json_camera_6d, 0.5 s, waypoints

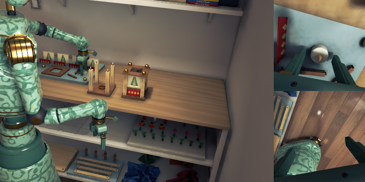R -200 261 1415, -6 88 47, 46 44 -77, 110. L -382 -148 1934, -6 88 47, -22 45 -87, 58. Base. Camera 1625, 6 -88 -47
{"right": {"position": [-0.200, 0.261, 1.415], "rotation": [0.887, -0.166, 0.430, 0.457, 0.441, -0.772], "gripper": 0.110}, "left": {"position": [-0.382, -0.148, 1.934], "rotation": [0.974, 0.154, -0.169, -0.221, 0.447, -0.867], "gripper": 0.058}, "base": [0.000, 0.000, 0.000]}

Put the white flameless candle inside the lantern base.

{"right": {"position": [-0.200, 0.261, 1.415], "rotation": [0.887, -0.167, 0.430, 0.457, 0.441, -0.772], "gripper": 0.110}, "left": {"position": [-0.383, -0.143, 1.936], "rotation": [0.975, 0.150, -0.161, -0.212, 0.448, -0.868], "gripper": 0.053}, "base": [0.000, 0.000, 0.000]}
